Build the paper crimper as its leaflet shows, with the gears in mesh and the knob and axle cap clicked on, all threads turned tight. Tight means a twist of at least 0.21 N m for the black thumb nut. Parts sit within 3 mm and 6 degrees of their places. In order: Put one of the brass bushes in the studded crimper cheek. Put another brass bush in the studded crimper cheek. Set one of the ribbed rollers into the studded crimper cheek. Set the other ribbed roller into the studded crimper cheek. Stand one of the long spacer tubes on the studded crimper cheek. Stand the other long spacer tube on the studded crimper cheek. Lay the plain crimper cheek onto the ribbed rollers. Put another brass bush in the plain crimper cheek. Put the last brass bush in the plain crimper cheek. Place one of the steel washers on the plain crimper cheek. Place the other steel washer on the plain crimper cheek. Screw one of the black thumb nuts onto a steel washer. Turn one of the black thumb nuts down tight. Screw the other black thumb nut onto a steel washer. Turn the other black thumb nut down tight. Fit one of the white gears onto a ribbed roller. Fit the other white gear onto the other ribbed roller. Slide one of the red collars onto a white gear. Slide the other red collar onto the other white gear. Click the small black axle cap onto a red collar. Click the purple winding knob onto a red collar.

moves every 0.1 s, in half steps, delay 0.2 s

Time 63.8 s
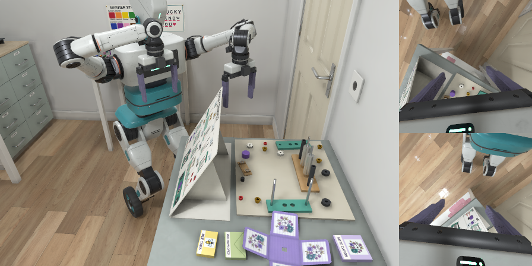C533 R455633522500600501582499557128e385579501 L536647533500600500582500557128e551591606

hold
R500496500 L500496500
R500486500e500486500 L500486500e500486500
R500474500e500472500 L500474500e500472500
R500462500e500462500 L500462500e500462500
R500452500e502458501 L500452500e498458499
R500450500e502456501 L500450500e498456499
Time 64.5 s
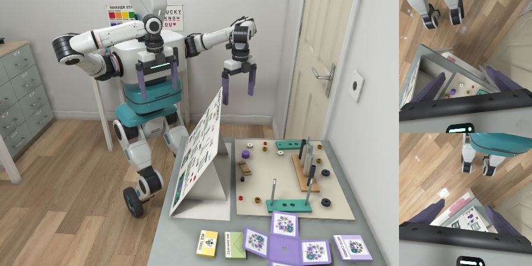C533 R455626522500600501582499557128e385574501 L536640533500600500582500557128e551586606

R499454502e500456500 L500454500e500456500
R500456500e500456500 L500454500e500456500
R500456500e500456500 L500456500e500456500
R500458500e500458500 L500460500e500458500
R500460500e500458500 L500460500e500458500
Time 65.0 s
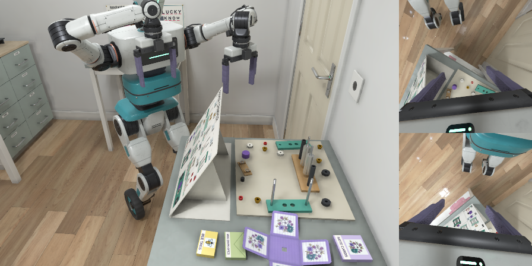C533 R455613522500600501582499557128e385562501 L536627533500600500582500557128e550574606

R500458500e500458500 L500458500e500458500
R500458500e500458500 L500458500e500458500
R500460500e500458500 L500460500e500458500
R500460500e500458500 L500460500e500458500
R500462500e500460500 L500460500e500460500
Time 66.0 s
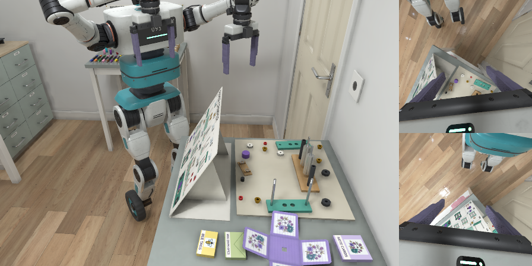C533 R455596523500600500582500557128e384542501 L536611533500600500582500557128e551555606

hold
hold
hold
B500500497
B500500492
B500500486
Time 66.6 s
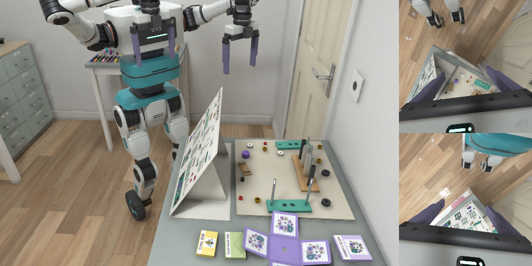C533 R455596522500600501582500557128e384542501 L535610533500600500582500557128e551555606

B500500482
B500500478
B500500473
B500500468
R498500499 L498498499 B500500464
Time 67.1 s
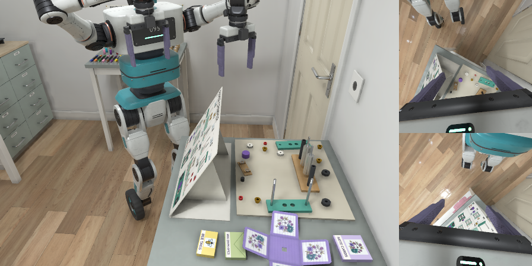C533 R449596521500600500586500551128e376542505 L530610525500600500586500551128e550555597

B500500460
L498500499 B500500455
B500500451
B500500447
B500500444
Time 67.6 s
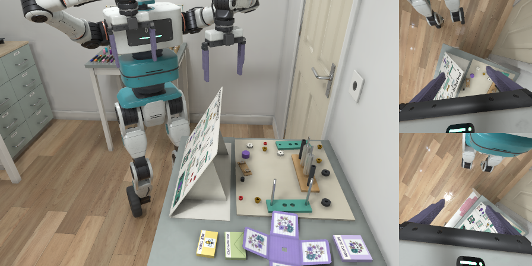C533 R434596519500600500593499536128e360543515 L514610510500600500593500536128e546555577

B500500440
B500500437
B500500434
B500500431
B500500428
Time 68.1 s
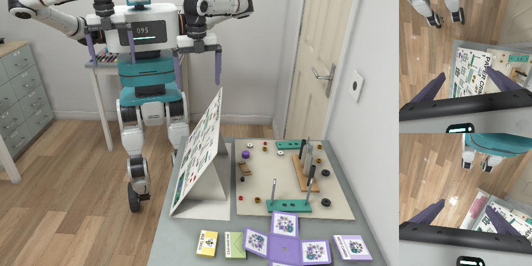C533 R410596520501600500599499511128e339543533 L485610492500600500599500511128e535555551

R498500500 L498500500 B500500425
B500500423
B500500421
B500500419
B500500417
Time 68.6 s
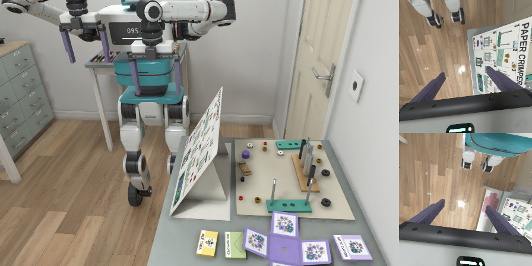C533 R386596528501600500599499485128e320543562 L452610481500600500599500485128e513555524

B500500416
B500500415
B500500414
L500498500 B500500413
B500500413
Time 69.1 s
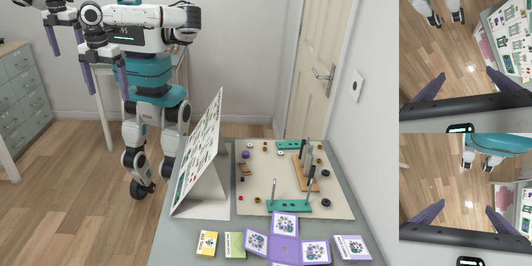C533 R362596546501600500589499455128e310543599 L410610480500600500589500455128e481555501

B500500414
L500500500 B500500414
B500500414
B500500415
B500500416
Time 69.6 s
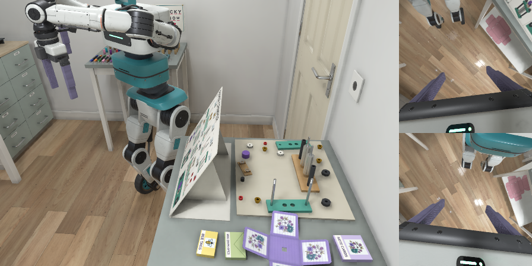C533 R345596571501600500570499428128e312543638 L368610493500600500570500428128e442555491

B500500417
B500500419
B500500421
B500500423
B500500425
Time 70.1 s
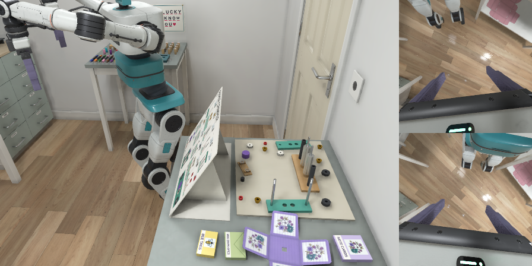C533 R336596602501600499542499409128e326543672 L332610521500600500542500409128e404555492

B500500428
B500500431
B500500434
B500500437
B500500440
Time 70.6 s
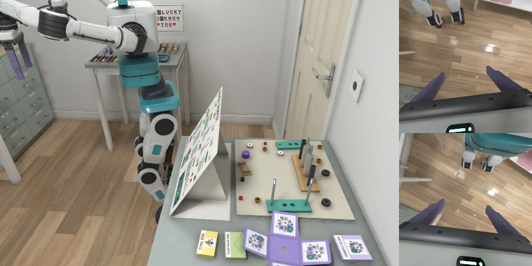C533 R336596626500600499516499401128e346543698 L311610549500600500516500401128e373555503

B500500443
L500500498 B500500447
B500500451
B500500456
R500500498 B500500460
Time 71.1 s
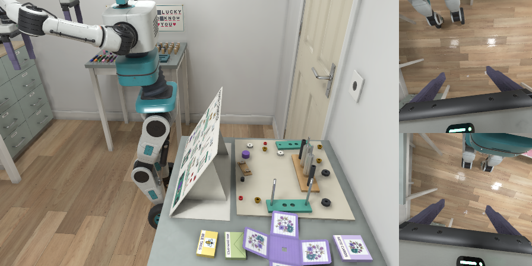C533 R341596645500600499496499400128e366543713 L301610574500600500496500400128e351555517

B500500464
B500500468
B500500473
B500500478
L500500498 B500500482
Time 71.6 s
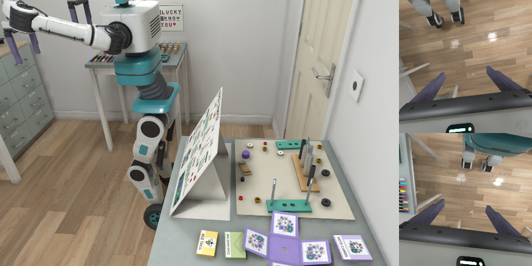C533 R346596654500600499484499401128e379543720 L298610589500600500485500401128e340555528

R500500498 L501500496 B500500487
L502500498 B500500492
hold
B494500499
B484500500
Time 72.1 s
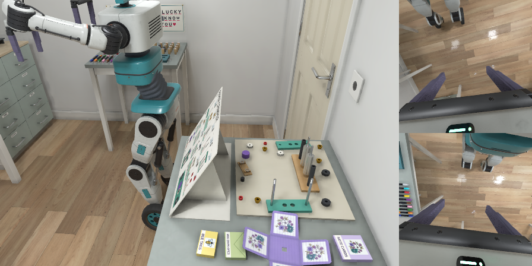C533 R347596658500600499480499402128e384543722 L297610594500600500480500402128e336555531

B471500500
B459500500
B450500500
B443500500
B438500500
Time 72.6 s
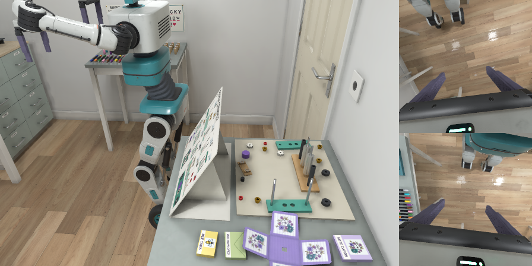C533 R367596654500600499480499402128e401543719 L317610590500600500480500402128e353555528

B436500500
B436500500
B439500500
B445500500
B453500500
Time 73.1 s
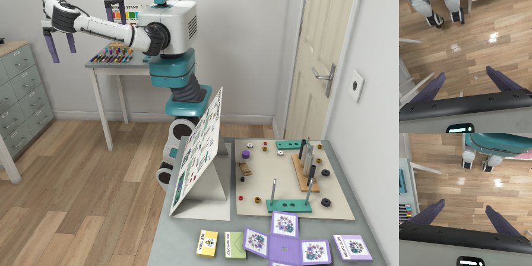C533 R401596647500600499480499402128e434543712 L351610584500600500480500402128e387555521

B463500500
L496502501 B474500500
B486500500
B496500502
B501500508
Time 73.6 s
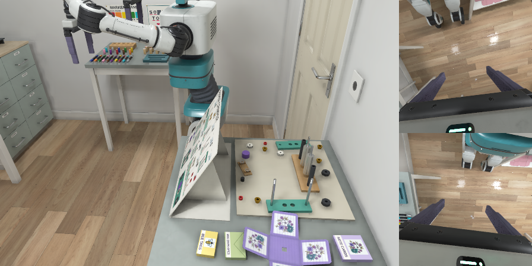C533 R416596644500600500480499402128e452543708 L366610581500600500480500402128e405555518

B501500517
B500500527
R502498498 B499500536
L502500498 B499500544
L500500498 B500500552
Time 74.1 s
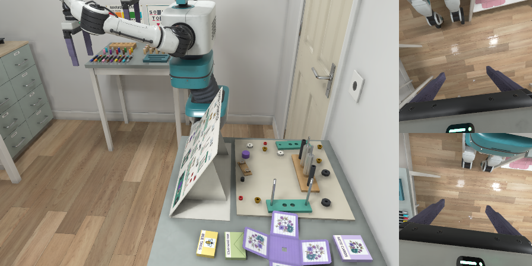C533 R411596636500600499490499401128e443543705 L367610568500600500490500401128e411555511

L500500498 B500500559
R500500498 L500500498 B500500565
B500500570
B500500575
B500500578
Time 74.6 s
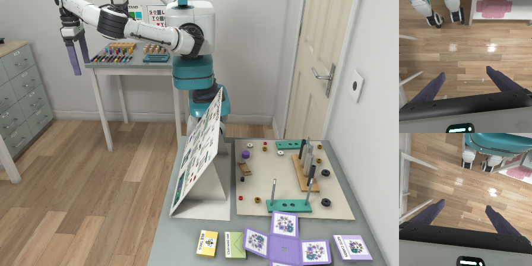C533 R405596617500600500511500401128e420542690 L376610541500600500511500401128e433555493

L500500498 B500500580
B500500581
B500500581
B500500579
R500500500 B500500577
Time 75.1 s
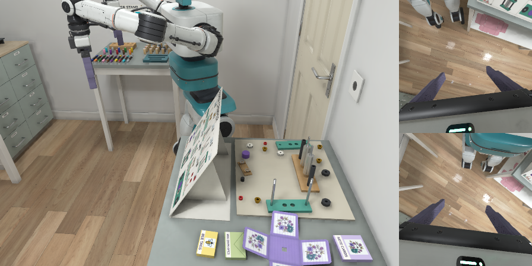C533 R404596586501600500543500410128e397542662 L402610505500600500543500410128e468555479

B500500575
B500500571
B500500565
L499500502 B500500558
B500500551
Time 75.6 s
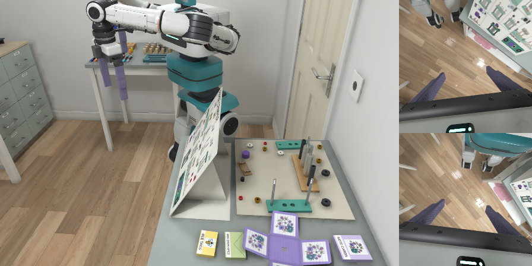C533 R410596564501600500564500423128e383542633 L428610484500600500564500423128e501555476

B500500544
R499500501 B500500536
L499500501 B500500527
B500500518
R498500501 L497500503 B500500509
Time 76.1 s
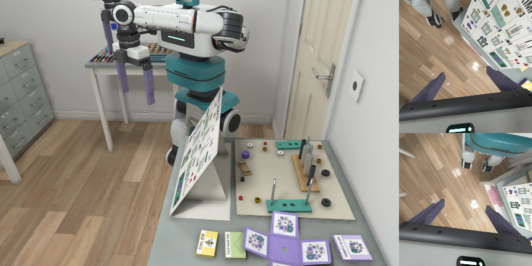C533 R416596551501600500575500434128e379542615 L446610475500600500575500434128e520555478

hold
hold
hold
hold
hold
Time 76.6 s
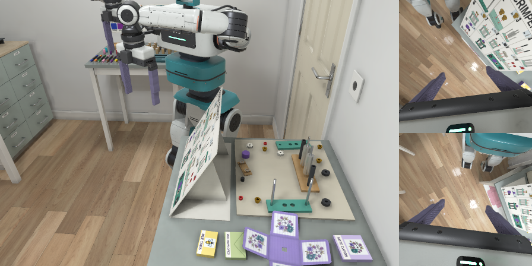C533 R417596550501600500576499435128e378543613 L447610475500600500576500435128e522555478

E509501
E531504
E562509
E594514
E622518
E642520
E654522
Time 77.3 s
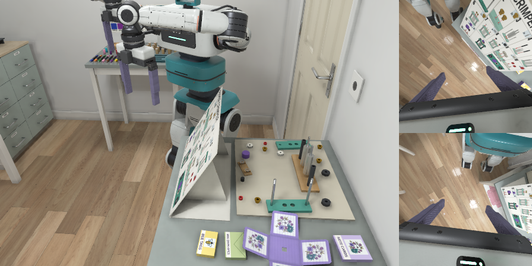C533 R417596550501600500576499435128e378543613 L447610475500600500576500435128e522555478

E654522
E645521
E625518
E598514
E563509
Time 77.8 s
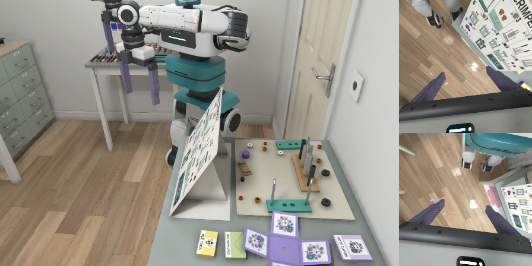C533 R417596550501600500576499435128e378543613 L447610475500600500576500435128e522555478

hold
hold
hold
hold
hold
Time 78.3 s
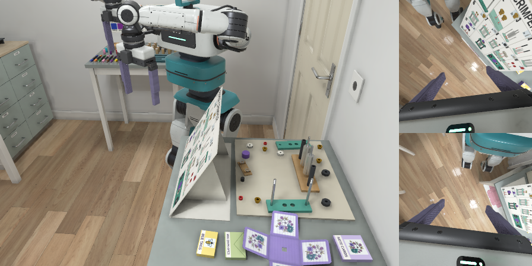C533 R417596550501600500576499435128e378543613 L447610475500600500576500435128e522555478

hold
L501500498500498500500
L514498488500488500500
L531498474500474500500
L550496460500460500500
L562496448500448500500
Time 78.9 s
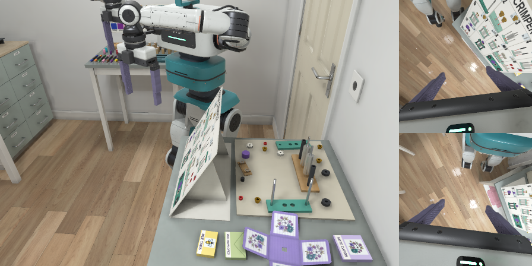C533 R417596550501600500576499435128e378543613 L452610471500600500584500446128e525555478

L569494443500442500500
L572494442500440500500
L572494442500440500500e553500501
L570496441500440500500e550500504
L571494444500440500500
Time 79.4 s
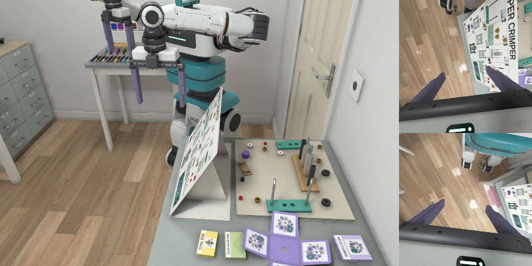C533 R417596550501600500576499435128e378543613 L469609457499600500600501493128e540556477

L574496446500440497500
L577498452500440497500
L579500456500440500500
L581500460500442500500
L583500464500442500500
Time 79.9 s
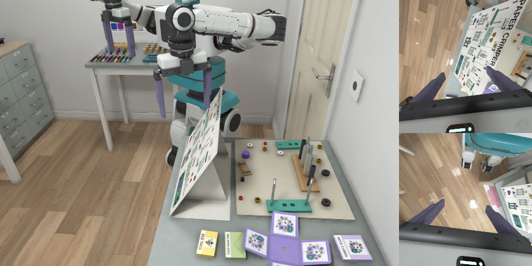C533 R417596550501600500576499435128e378543613 L492608442499600500585500553128e554559478

L585502468498440499500e548510513
L586504469500440497500e547512515
L586504469501440498500e543516514
L588506470500442500500e543514517
L591516470498444499500e543522517
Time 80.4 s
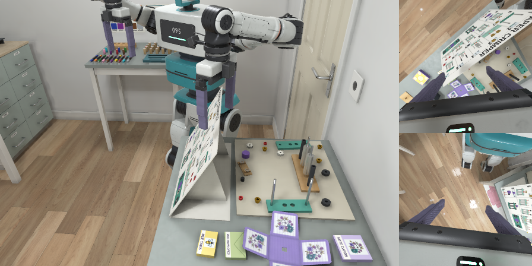C533 R417596550501600500576499435128e378542613 L513608434499600500548500588128e567563482

L589530472498446499500e540528514
L580554477501458498500
L566572481500472500500
L551582487498486499500
L538582494
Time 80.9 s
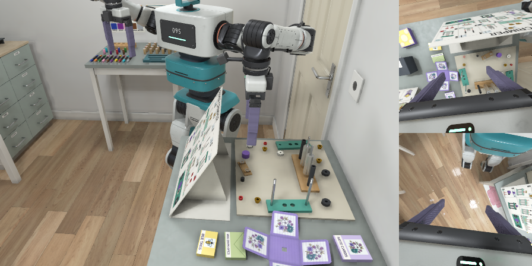C533 R417596550501600500576499435128e378543613 L535620428499600500506500600128e578571486

L525564497
L517542498
L508522499
L503510500
hold
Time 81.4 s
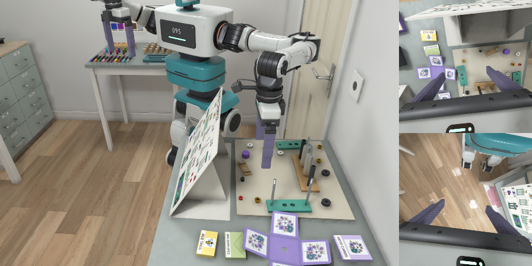C533 R417596550501600500576499435128e378543613 L542635427500600500505500600128e583577489

hold
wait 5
L500496500
hold
L500520497500502500500
L498552496500502500460
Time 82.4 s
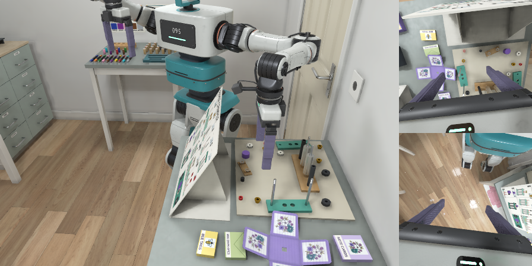C533 R417596550501600500576499435128e378543613 L542635427500600500505500600128e583577489

L498580493502502501460
L498594493502504501460
L497600495500504500500
L497598495497504500460
L499592494499504502460
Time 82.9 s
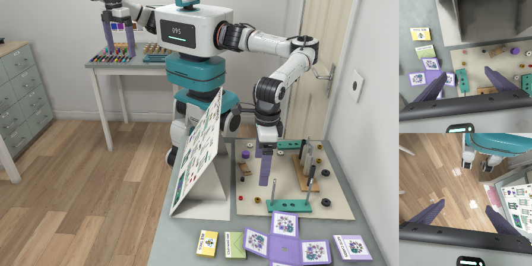C533 R417596550501600500576499435128e378543613 L541658425500600501508499600085e581580488

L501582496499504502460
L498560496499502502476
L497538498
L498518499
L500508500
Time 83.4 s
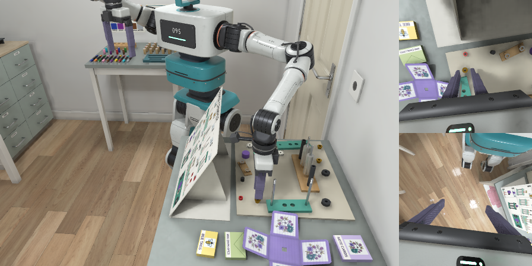C533 R417596550501600500576499435128e378543613 L541675424500600500510500599032e577583485

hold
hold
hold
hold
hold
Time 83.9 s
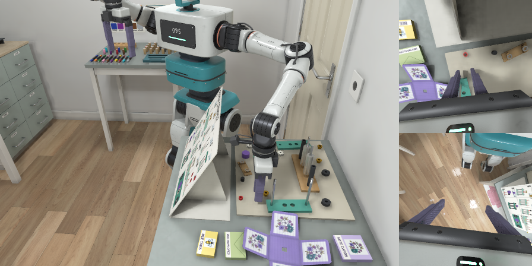C533 R417596550501600500576499435128e378543613 L541676424499600500510500599032e577583485

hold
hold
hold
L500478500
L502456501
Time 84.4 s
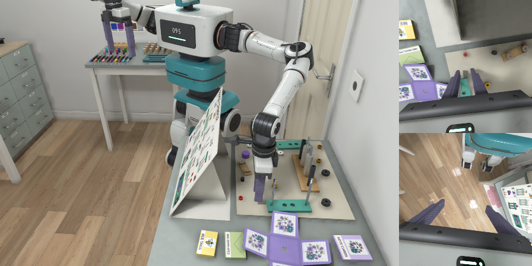C533 R417596550501600500576499435128e378543613 L541676424499600500510500599032e577583485

L506434505
L512424510
L521440519
L530470529
L541508538501500498500
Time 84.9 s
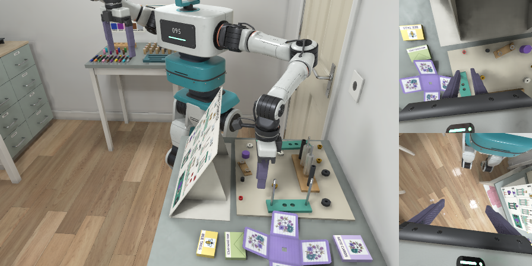C533 R417596550501600500576499435128e378543613 L544659427499600500510500599032e584582490

L549536542
L547558540
L537566534
L522558523
L512540510
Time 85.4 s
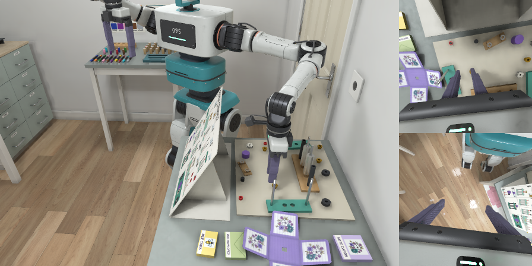C533 R417596550501600500576499435128e378543613 L555670437500600500510500599032e593586499

L505522504
L500510500
hold
L500500500
hold
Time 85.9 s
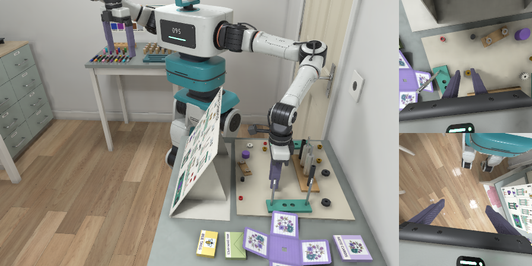C533 R417596550501600500576499435128e378543613 L556676438500600500510500599032e593586499

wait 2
L505508507
L510516510
L511520509
L508520506
L505514504
hold
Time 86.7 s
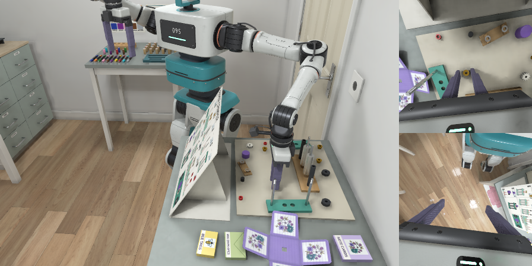C533 R417596550501600500576499435128e378543613 L558680440500600500510500599032e594587500

hold
L500500500500500500477
hold
hold
hold
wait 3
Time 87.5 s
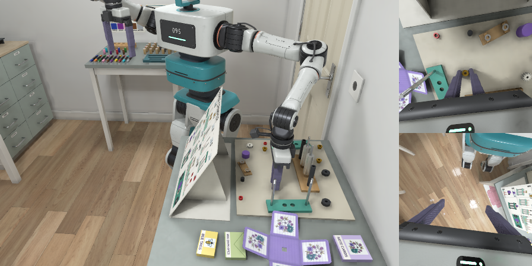C533 R417596550501600500576499435128e378543613 L558680440500600500510500599018e594587501

hold
L501482496
L506462487
L514454463
L524454438
L531464423
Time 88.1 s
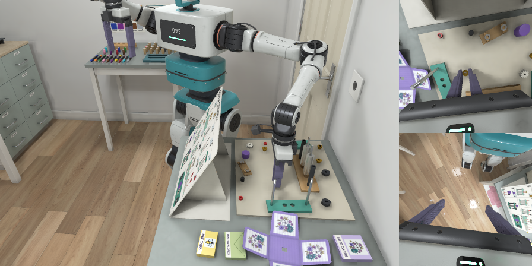C533 R417596550501600500576499435128e378543613 L561673434499600500510500599018e594586500

L532474421
L524484438
L517492457
L510498478
L505500491
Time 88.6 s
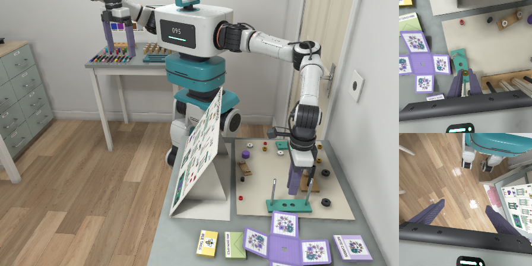C533 R417596550501600500576499435128e378543613 L567667418500600501510499599018e584584490

L502500497
hold
hold
hold
hold
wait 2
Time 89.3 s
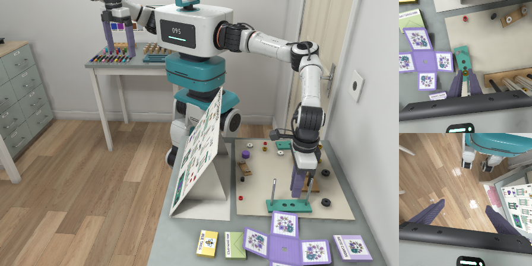C533 R417596550501600500576499435128e378543613 L568667417500600500510500599018e583584489

L500520500
L500540497
L500544497e487502487
L500538500e490500490
L500522500
L501510498
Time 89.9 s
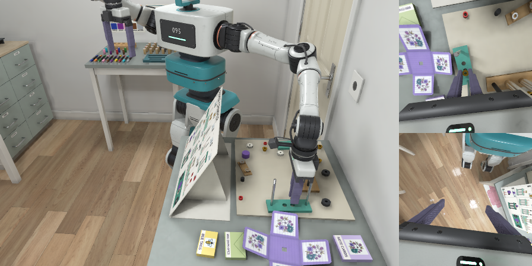C533 R417596550501600500576500435128e378542613 L568676417500600501510499599018e580584487

hold
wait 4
L499502502
hold
L500504500
L501506498
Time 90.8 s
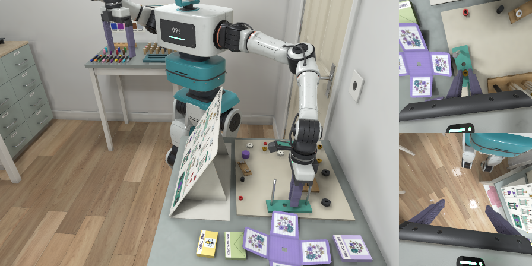C533 R417596550501600500576499435128e378542613 L568677417500600500510500599018e580585487

L500506500
L500506500
hold
hold
hold
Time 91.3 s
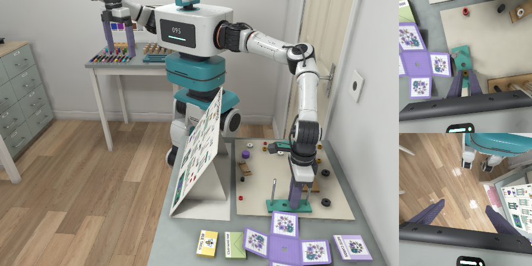C533 R417596550501600500576499435128e378542613 L568679417500600500510500599018e580585486

L500504500
L500506500500502500511
L500506500
hold
L500500500
hold
